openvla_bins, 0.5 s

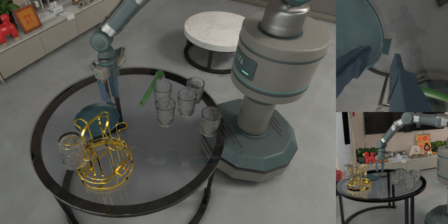R -235 -75 1096, 5 80 60, 55 -52 65, 36. Camera 789, 1 -70 -71

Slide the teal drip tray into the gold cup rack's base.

121 148 144 128 113 112 102
